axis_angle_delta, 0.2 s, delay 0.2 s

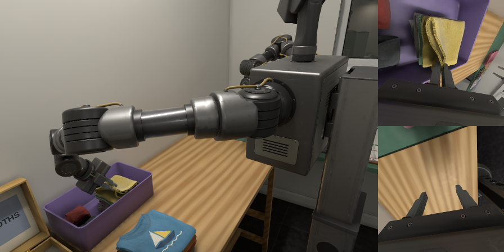R 380 -337 181, 4 0 -100, -100 -7 -4, 70. L 556 381 130, -3 -61 -79, -4 -79 62, 6. Base. Camera -161 784 662, 59 -71 -37, -78 -63 -4

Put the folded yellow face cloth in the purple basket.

right position: 0.0 0.0 0.0
left position: -0.2 0.9 -2.5; rotation: -1.00 0.06 0.01 6.0; gripper: 0.5
